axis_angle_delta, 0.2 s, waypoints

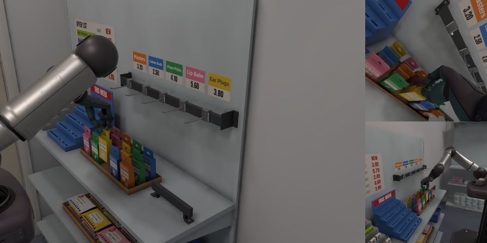R 496 276 160, 4 -26 -97, 100 2 3, 0, tips 15 41 124, 24 54 125, 7 55 125, -10 40 64, -21 39 58. Base. Camera -1 -759 642, 60 71 -37, 77 -64 1

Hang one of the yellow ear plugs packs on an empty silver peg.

position: 0.0 -0.1 5.9; rotation: -0.76 0.64 0.04 0.1; gripper: 0.0; thumb: 0.1 1.1 -0.4; index: -0.2 -0.5 -0.2; middle: -0.1 -0.6 -0.3; ring: 0.0 0.0 -0.3; little: 0.1 0.0 -0.3
